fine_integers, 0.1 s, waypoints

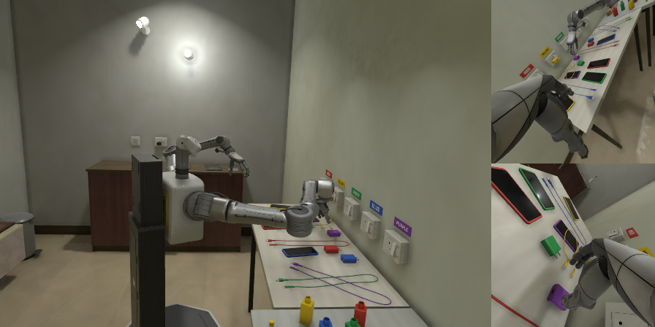R 738 -245 93, 33 -11 -94, 33 94 1, 66, tips 12 10 134, 26 92 136, 7 92 135, -11 43 71. L 542 370 203, 5 -7 -100, -49 87 -9, 104, tips 9 10 133, 25 -112 135, 6 -113 135, -11 -113 131. Base. Camera -424 -1481 690, 47 86 -19, 88 -48 4
73807,-24489,9302,4657,27479,-707,6584,1192,968,13358,2575,9163,13566,731,9182,13495,-1084,4340,7099,54175,36988,20256,-7980,30089,-1308,10370,877,993,13308,2488,-11240,13487,650,-11261,13530,-1132,-11319,13131,0,0,0

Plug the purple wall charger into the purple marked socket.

75388,-26322,7800,4459,27573,-718,6616,1208,1028,13352,2572,9183,13566,727,9200,13498,-1082,4341,7110,54208,37061,20171,-7992,30090,-1345,10370,877,990,13309,2488,-11240,13487,650,-11261,13530,-1132,-11319,13131,54,-11,-4
